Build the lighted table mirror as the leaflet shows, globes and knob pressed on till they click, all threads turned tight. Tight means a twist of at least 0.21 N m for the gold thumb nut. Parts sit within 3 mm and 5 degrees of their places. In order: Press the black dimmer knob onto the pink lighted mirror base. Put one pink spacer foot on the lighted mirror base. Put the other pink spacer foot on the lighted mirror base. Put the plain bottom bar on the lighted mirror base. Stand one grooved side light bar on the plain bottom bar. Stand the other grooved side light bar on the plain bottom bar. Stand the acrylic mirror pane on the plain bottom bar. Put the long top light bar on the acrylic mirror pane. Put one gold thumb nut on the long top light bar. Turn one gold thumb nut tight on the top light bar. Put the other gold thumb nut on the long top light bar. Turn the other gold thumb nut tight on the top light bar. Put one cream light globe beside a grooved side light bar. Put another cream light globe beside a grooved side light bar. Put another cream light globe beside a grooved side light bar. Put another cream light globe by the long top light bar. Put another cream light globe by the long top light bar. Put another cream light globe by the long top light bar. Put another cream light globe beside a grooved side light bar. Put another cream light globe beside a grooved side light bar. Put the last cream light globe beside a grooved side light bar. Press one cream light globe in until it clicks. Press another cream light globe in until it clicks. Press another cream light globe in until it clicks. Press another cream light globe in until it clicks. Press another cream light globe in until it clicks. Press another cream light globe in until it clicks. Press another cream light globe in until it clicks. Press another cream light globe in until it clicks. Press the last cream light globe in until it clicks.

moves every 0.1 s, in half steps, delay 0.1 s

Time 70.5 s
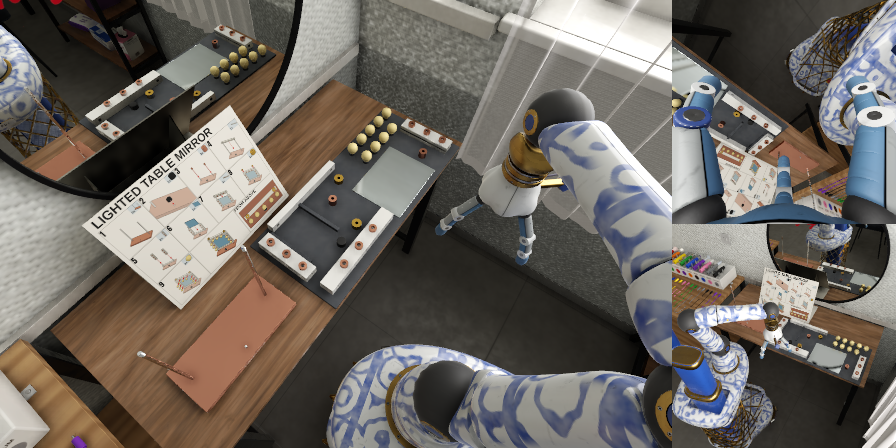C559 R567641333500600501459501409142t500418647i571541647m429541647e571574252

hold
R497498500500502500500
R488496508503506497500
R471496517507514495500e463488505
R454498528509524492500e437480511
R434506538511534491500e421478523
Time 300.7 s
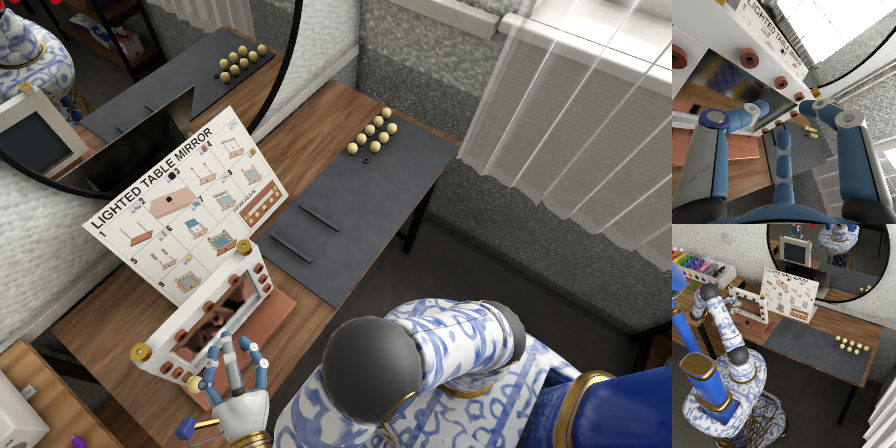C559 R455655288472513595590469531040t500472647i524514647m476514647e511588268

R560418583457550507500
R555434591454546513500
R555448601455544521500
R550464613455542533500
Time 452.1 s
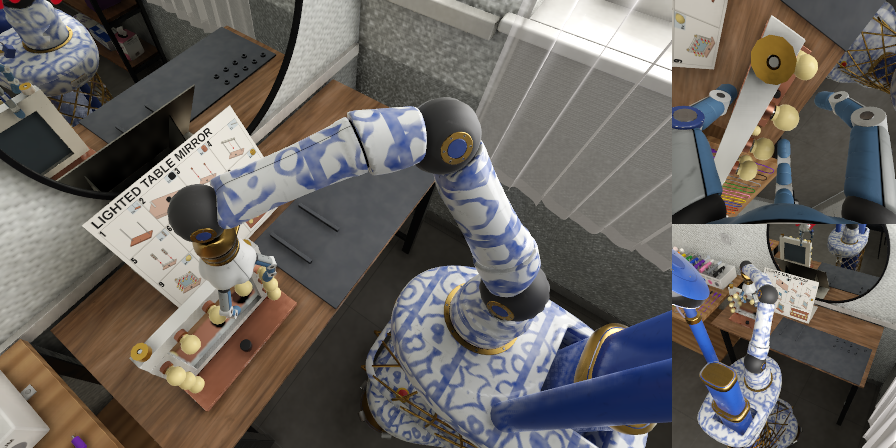C559 R455659313498600502580503440085t500434647i538522647m464521647e533586334

Ri489494500m511494500
Ri489494500m511494500
Ri488493500m511494500
Ri488493500m511493500
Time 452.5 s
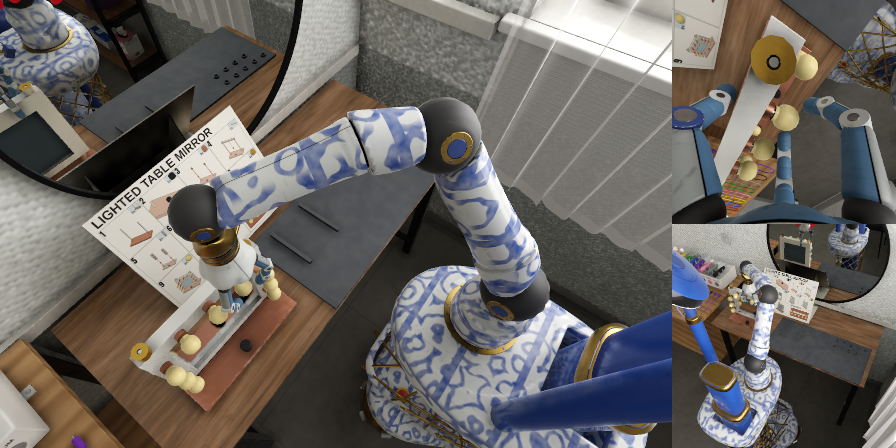C559 R455659313498600502580503440066t500434647i526515647m477514647e533586334

Ri488493499m511493499
Rt500512500i495497497m505497497
Rt500526499i482490489m518490489
Rt500539494i467482475m532482475
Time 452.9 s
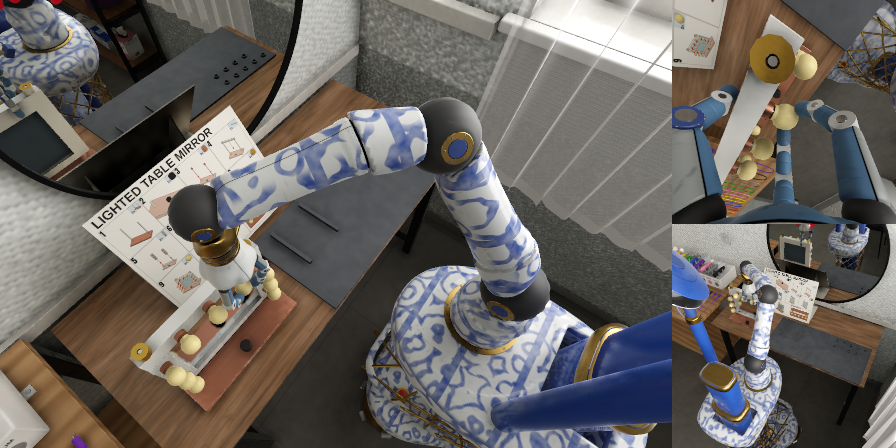C559 R455659313498600502580503440052t500442647i520510646m482510646e533586334

Rt500545489i459477464m540478463
Rt500543489
Ri460479466
Rm540480465
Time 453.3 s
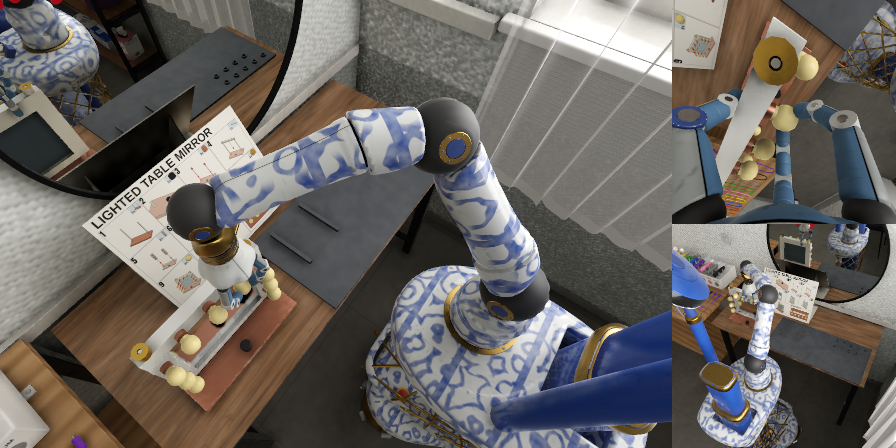C559 R455659313499600502580502440048t500444646i518510645m482508645e533586334

hold
hold
Rt500541490
hold
hold
hold
Rm541480465
hold
Ri460480467m541481465
hold
hold
hold
hold
Rm541481465
hold
hold
Ri460480467
Rm541482465
hold
hold
hold
hold
Ri459481467
Rm542482465
Rt500540490
Rm541482466
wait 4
Rm542483466
Rt500534493i464482473m537484472
Rt500515499i483492492m518493492
R504498498t500499500i500500501m500500501
Rt500499500i501501500m499500500
Rt500499500i501501500m499501500
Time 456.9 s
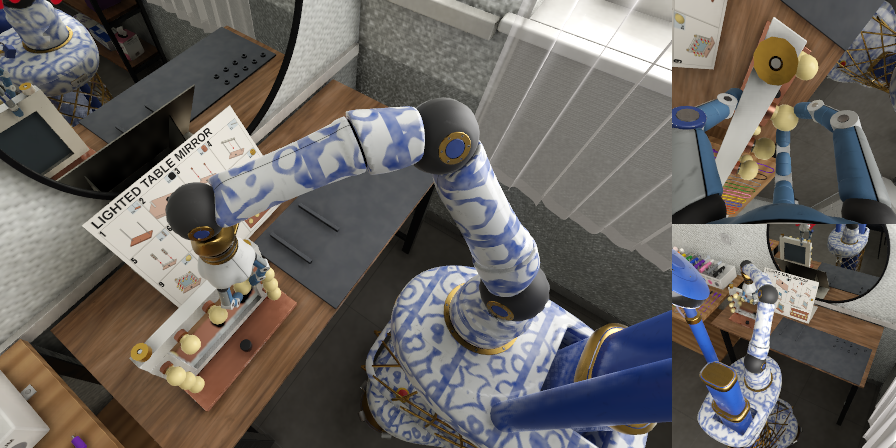C559 R455658313499600502580502440052t500442646i520510646m481509646e533586334

Rt500499500i501502499m499502499
Rt500497500i504503500m497504500
Rt500492500i516510500m485511500
Rt500485500i524514501m476515501
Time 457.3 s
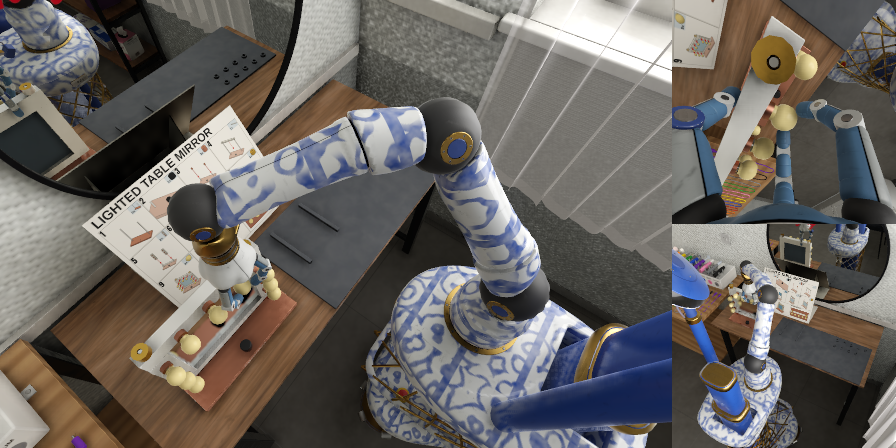C559 R455658313498600502580503440062t500438646i525514646m477513646e533586334

Rt500485501i528517501m470517501
R498500499t500486500i525515500m473515500
R489500488t500494501i518510500m481511500
R478500473t500495500m490506499
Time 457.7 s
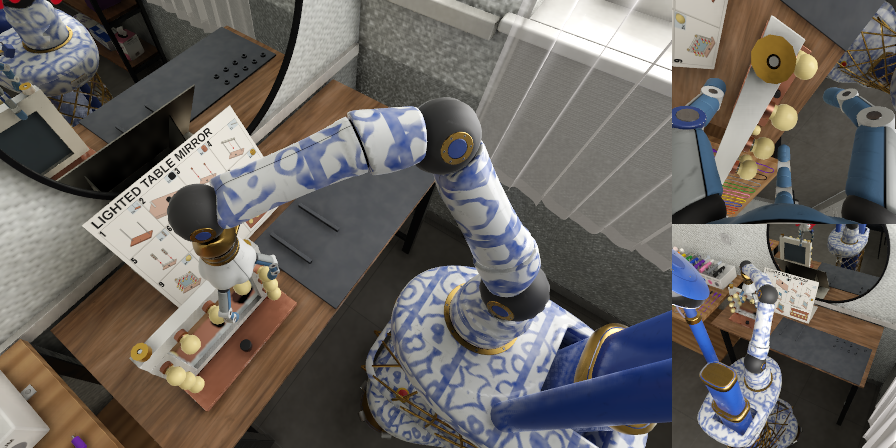C559 R455658312498600502580503440118t500421647i552530647m447530647e533586334

R467500455t500499500
R461502447t500501500
R464502453500500500500t500504500
R475500465t500504500
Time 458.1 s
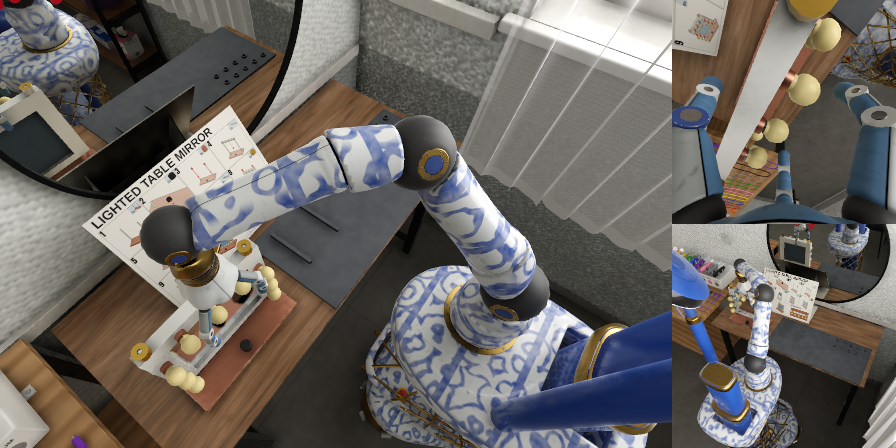C559 R447658302499600502580502440128t500421647i559534647m441534647e523591329

R487500481t500504500
Rt500504500
R498500499t500505500
Ri499500500m502499500
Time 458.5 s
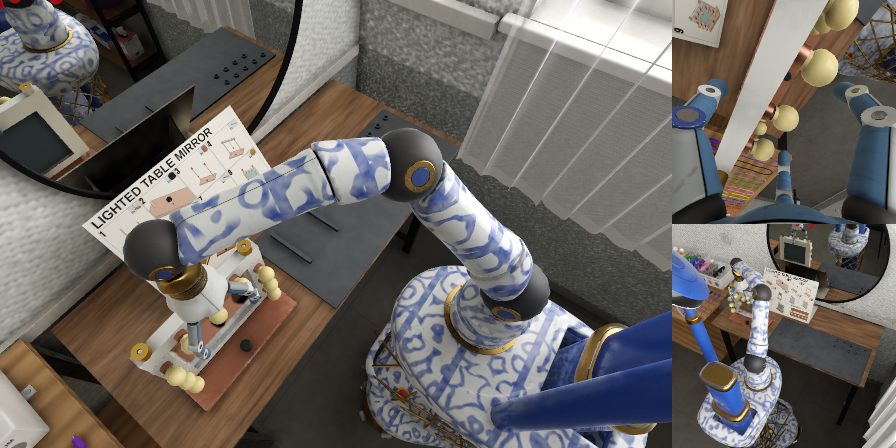C559 R445658300498600502580502440125t500426647i559534647m441534647e521593327

Rt500507500i494497500m507496500
Rt500511500i490495500m511494500
Rt500512499i490495499m511494500
Rt500509499i490494499m511494500
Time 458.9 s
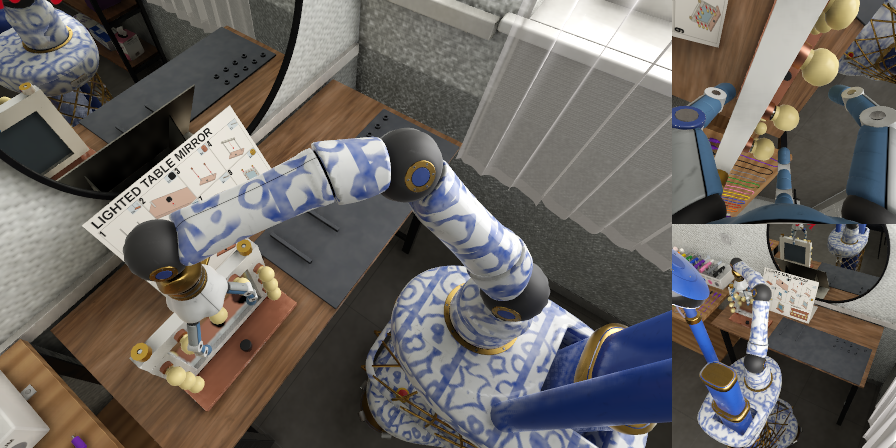C559 R445658300498600502580503440107t500435647i552530647m448530646e521593327

Rt500506500i490494500m511494500
Rt500495500i489493500m511494500
Rt500493500i489494500m510494500
Ri490494500m510494500
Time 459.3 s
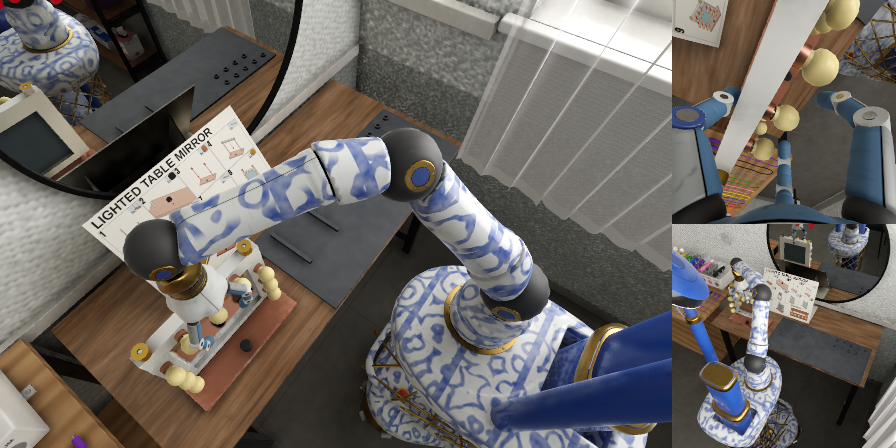C559 R445658300498600502580503440086t500439647i541523646m461523646e521593327

Ri490494500m510494500
Ri490494500m510494500
Ri490494500m510494500
Ri490494500m510494500
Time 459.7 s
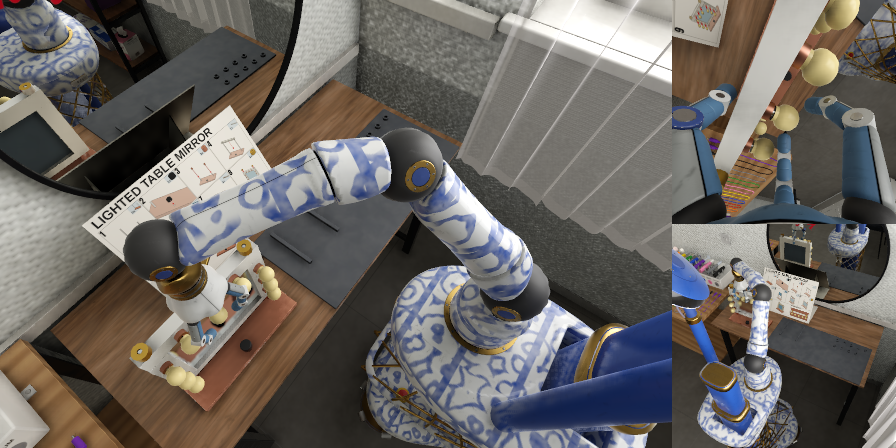C559 R445658300498600502580503440072t500434646i529517646m472516647e521593327

Ri490494500m510494500
Ri490494500m511494500
Rt500502500m504498500
Rt500516500i492496495m509495495
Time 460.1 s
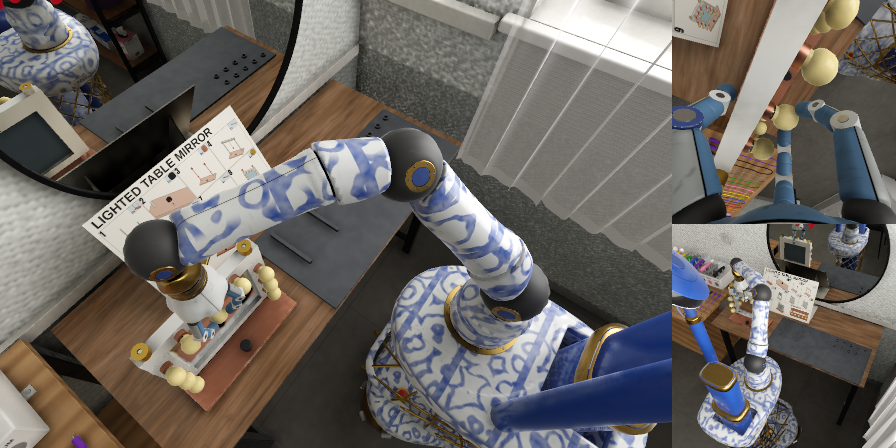C559 R445658299498600502580503440058t500434646i520511648m481511648e521593327

Rt500531498i477488485m523487484
Rt500542492i464480470m536480469
Rt500544489i461479465m540478463
Rt500542490i461479467m540479465
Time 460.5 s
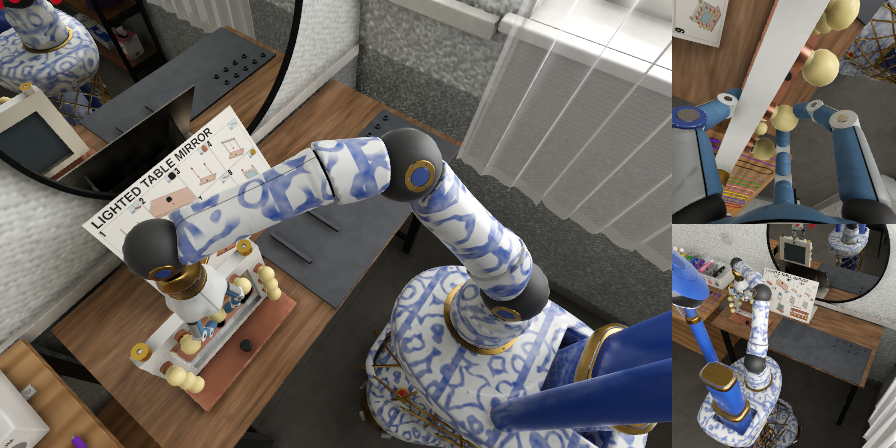C559 R445658300498600502580502440048t500444646i518509645m482508645e521593327

Ri461480467m540480465
hold
Ri461480468
hold
Rm540480465
hold
Ri461481468m540481465
hold
hold
Rm541481465
hold
hold
hold
Ri461481468
Rm541481465
hold
Ri461482469m541482466
hold
Rt500540490m541482465
Rm541482466
Ri460482468
hold
Ri461482469
Ri461482470
hold
Ri461482469m541483467
Rt500539491i460482469
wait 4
Rt500538491
Rt500533493i465483475m537484472
R504498498t500514499i483493492m518493491
Rt500499500i500500501m500500501
Rt500499500i501501500m500501500
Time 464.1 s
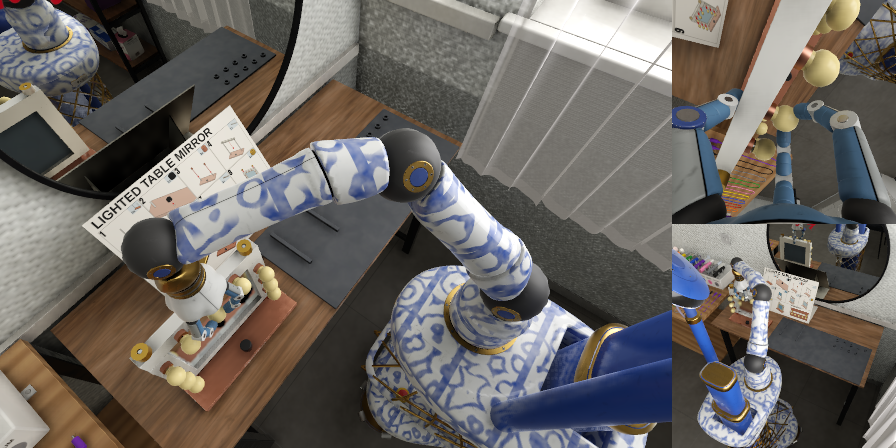C559 R445658300499600502580502440050t500444646i519510645m481510646e521593327

Rt500499500i501501500m499501500
Rt500499500i501502499m499502499
Rt500497500i504503500m497503500
R500498500t500492500i516510501m485510500
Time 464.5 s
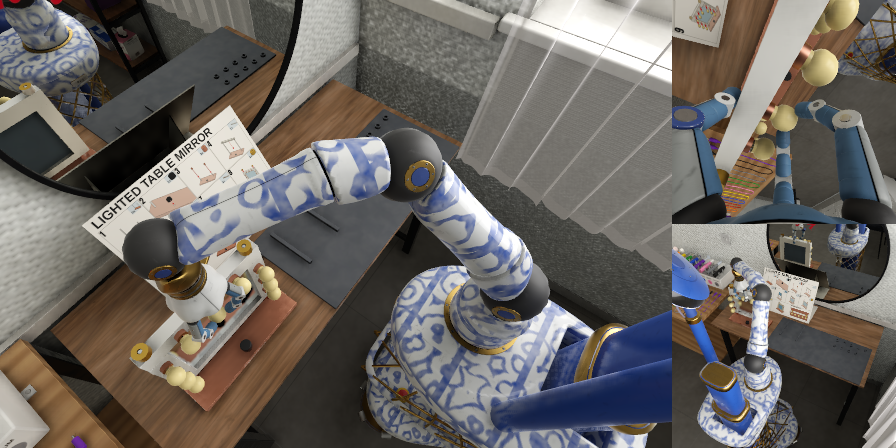C559 R445658300498600502580502440056t500440646i521512645m479511646e521593327

R500498500t500485500i524514502m476514501
Rt500485500i528517501m471517500
Rt500487501i525515500m474515500
R491500486t500494501i518511499m482511499
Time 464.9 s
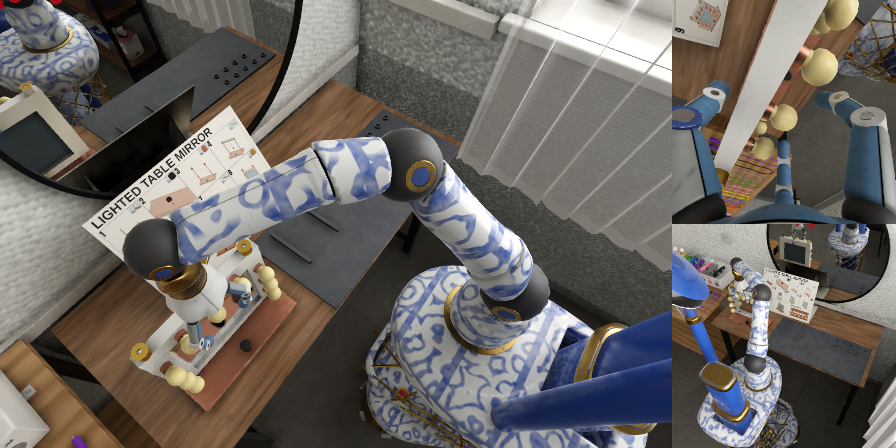C559 R445658300498600502580503440104t500425646i545526647m455526647e522593327

R478500470t500495500
R467502455t500499500
R463502449t500501500m498501500
R464502453t500503500i501500500
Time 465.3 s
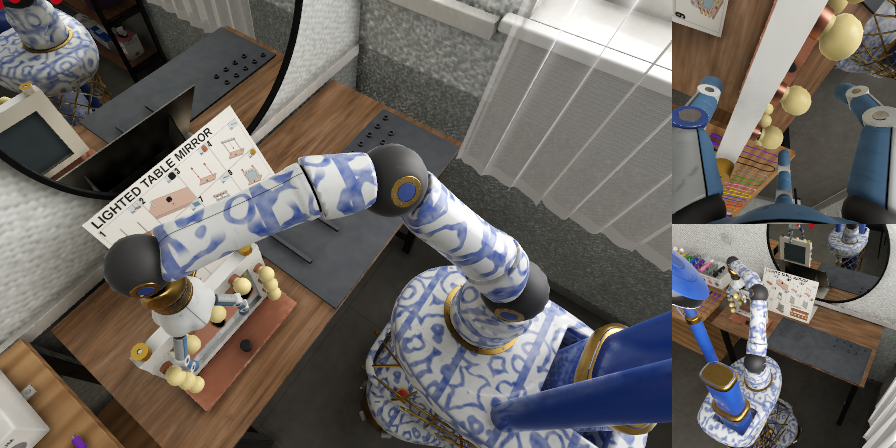C559 R439658292499600502580502440128t500420647i559534646m441534646e515598321

R474500463t500504499
R486500480t500504499
Rt500504500
Rt500504500
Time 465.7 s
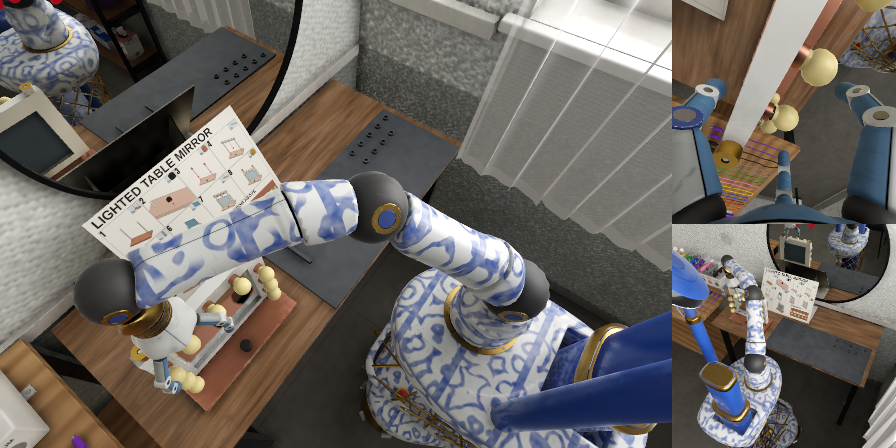C559 R435658286498600502580502440126t500425646i559534646m441534646e511601317

Rt500504500i498499500m502499500
Rt500509500i493496500m507496500
Rt500513500i489494500m511494500
Rt500512500i489494500m511494500
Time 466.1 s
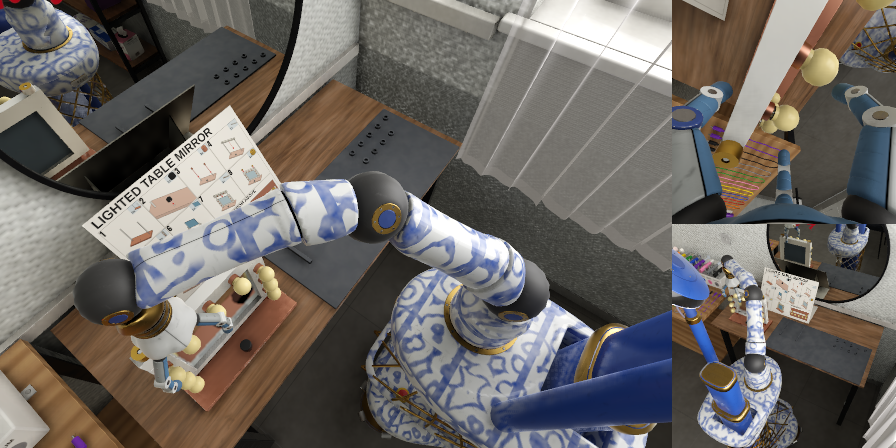C559 R435658287498600502580502440115t500432646i556532646m444532646e511601317

Rt500509500i489494500m511494500
Rt500505500i489494500m511494500
Rt500493500i489494500m511494500
Ri490494500m511494500
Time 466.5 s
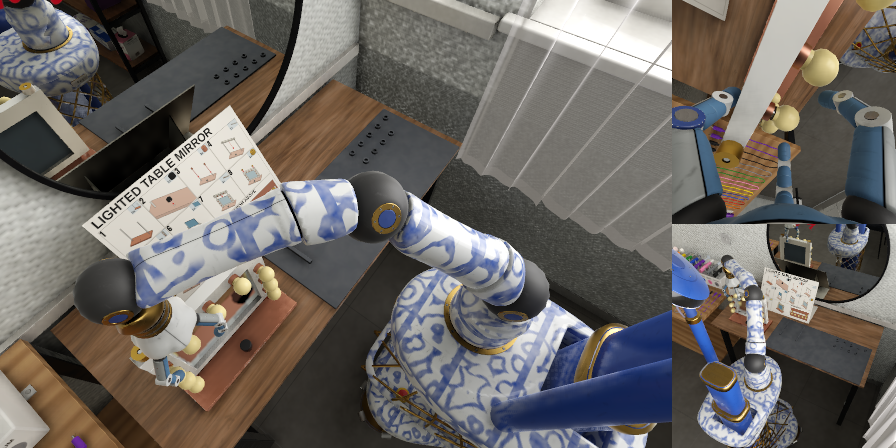C559 R435658287498600502580503440087t500440646i541524646m459524646e511601317

Ri490494500m510494500
Ri490494500m510494500
Ri490494500m510494500
Ri490494500m510494500
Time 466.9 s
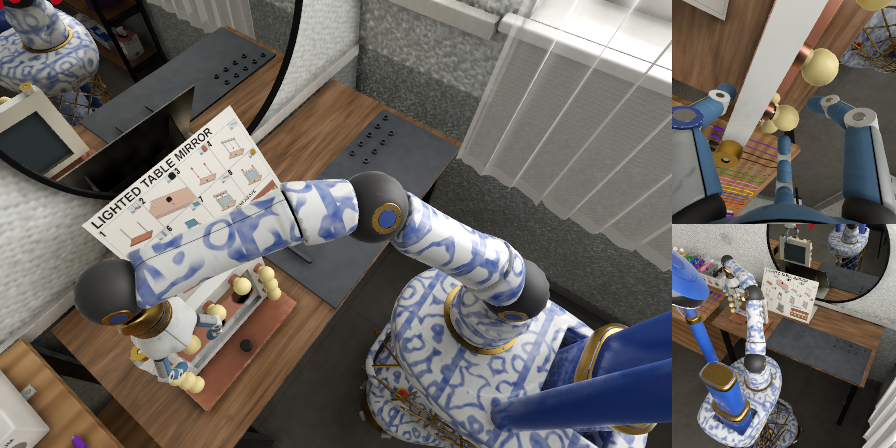C559 R435658287498600502580503440076t500434646i531518646m469518646e511601317

Ri490494500m510494500
Ri490494500m510494500
Ri490494500m510494500
Rt500511501i497498499m503498499
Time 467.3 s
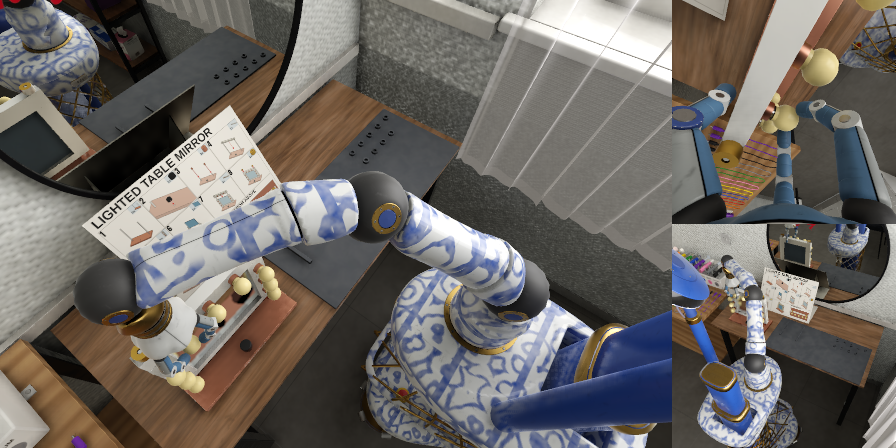C559 R435658287498600502580503440059t500434646i520512647m480512647e511601317

Rt500524499i485492491m515492491
Rt500537495i471484478m529484478
Rt500545489i460478464m540478464
hold
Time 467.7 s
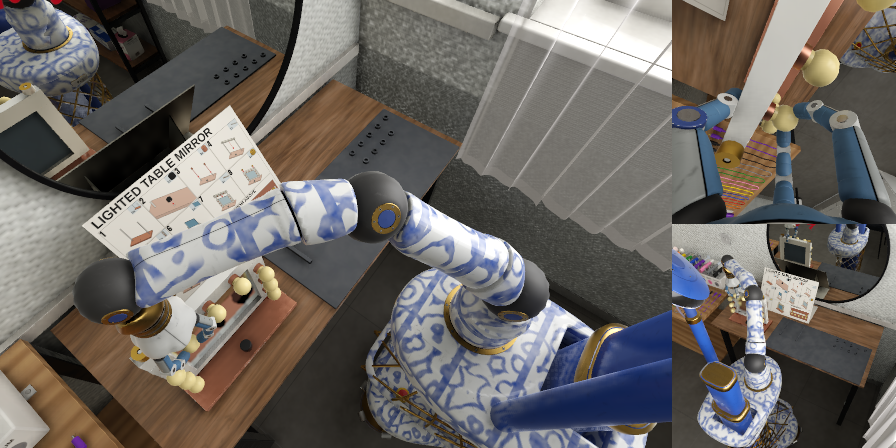C559 R435658287498600502580502440049t500444646i518509645m482509645e511602317

Ri461480467m538480467
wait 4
Rm539480467
Ri461481468
hold
hold
hold
Rm539481468
hold
Ri461481468
hold
hold
Ri461482468
hold
Rm539481468
Ri460482468
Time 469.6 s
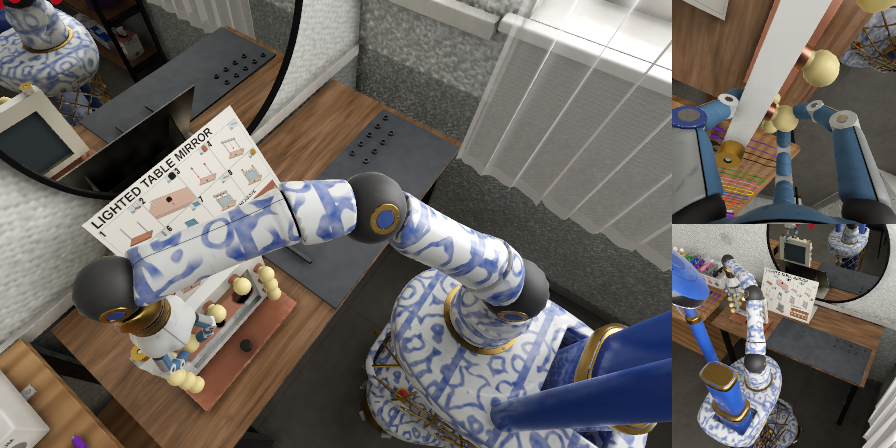C559 R435658287499600501580502440048t500445646i518510645m482510645e510602317

hold
Rt500541489
hold
hold
Rt500540490m540482468
hold
Rm539482468
Ri460482468
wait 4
Rt500539490
hold
hold
Ri460483468m540482468
Rt500535492i464482473m536482473
R503500497t500516499i481492491m519492491
R503498497t500499500i499500500m501500500
Rt500499500i500501500m500501500
Rt500499500i501501500m499501500
Rt500499500i501501500m499501500
Rt500498500i502502500m497502500
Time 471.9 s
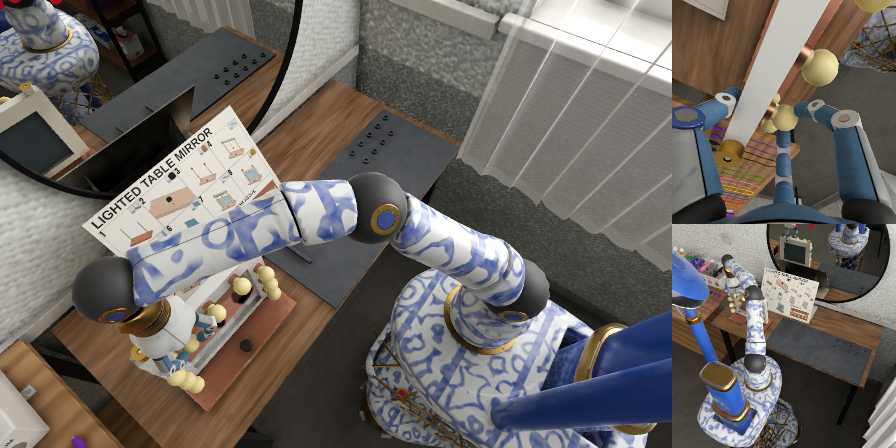C559 R435658287498600501580502440053t500441646i520510645m480510645e511602317

Rt500492500i514510500m485510500
Rt500485500i526517500m476515501
Rt500486500i530518501m471518501
Rt500483500i527515501m473515501
